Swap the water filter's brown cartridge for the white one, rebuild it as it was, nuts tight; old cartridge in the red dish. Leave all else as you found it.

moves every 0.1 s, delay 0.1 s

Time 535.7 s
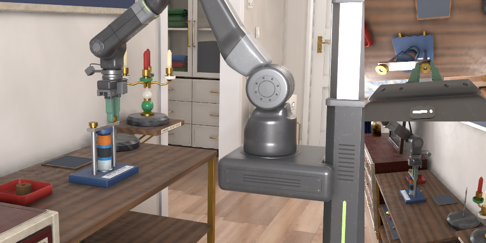C510 R444574670500600499547501588025e506450632

R501500500500550500500
R501500500500551500500
R501500500500551500500
R501500500500550500500
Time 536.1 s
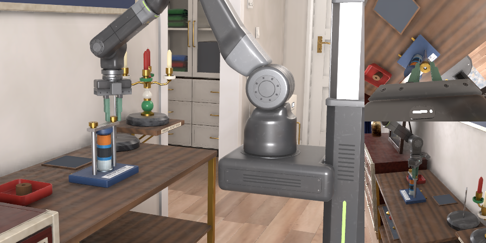C510 R444574670500600499595501533025e506450632

R501500500500550500500
R501500500500550500500
R501500500500550500500
R501500500500548500500
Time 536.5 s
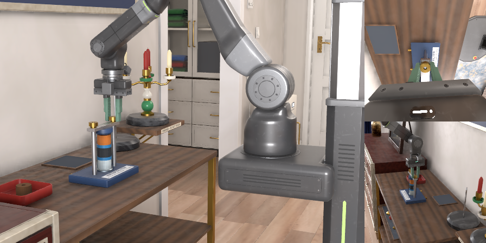C510 R444574670499600500595501469025e506450632

R501500500500537500500
R501500500500525500500
R501500500500517500500
R501500500500512500500
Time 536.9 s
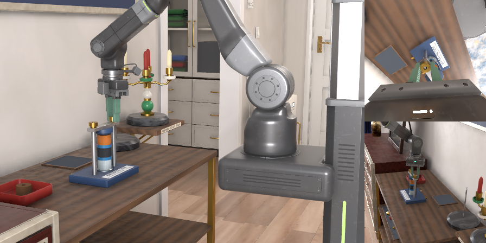C510 R444574670499600500563500422025e506450631

hold
R502501499500500500500
hold
hold
hold
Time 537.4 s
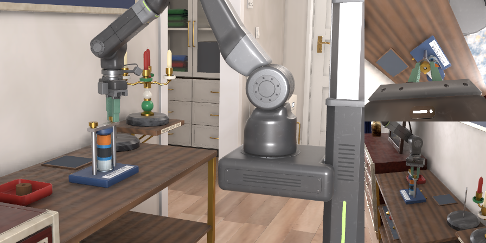C510 R444574670499600500558500419025e506450631

hold
R502501500500500500517
hold
hold
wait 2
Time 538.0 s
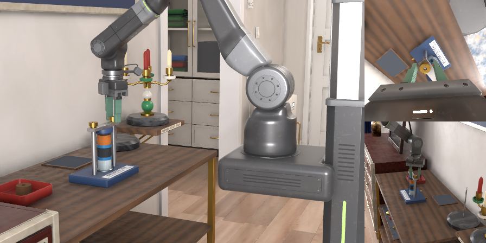C510 R444574670499600500558500419042e506450632

R500500499
hold
R501500499
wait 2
R501493500
R501482500
R505475497
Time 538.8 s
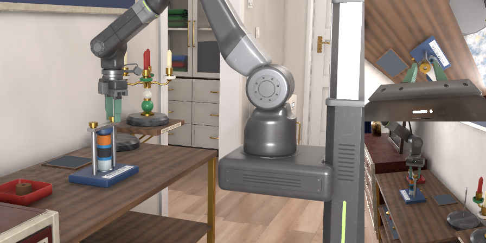C510 R444573670500600500558500419042e507450631

R512475494500500500518
R522476490
R531475486
R533479485
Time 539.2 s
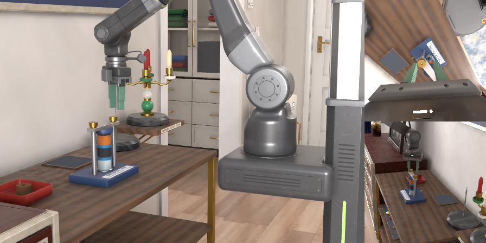C510 R449562668499600500558500419042e516444628

R528485488
R517492492
R508497496
hold
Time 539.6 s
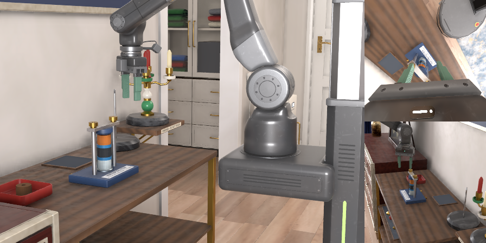C510 R459555663499600500558500419060e528438624

R501501500
hold
hold
hold
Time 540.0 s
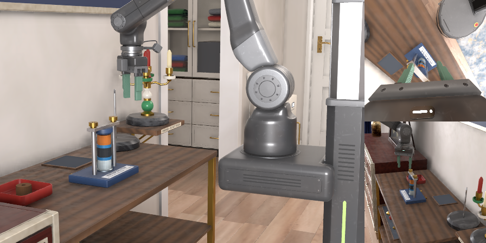C510 R460555663500600500558500419060e528438624

hold
hold
hold
hold
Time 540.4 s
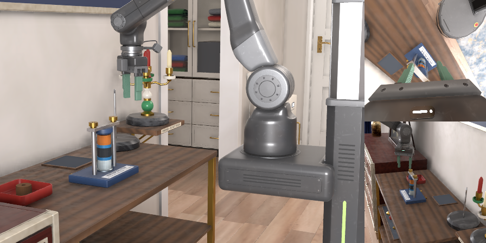C510 R460555663500600500558500419060e528438624

hold
hold
hold
hold
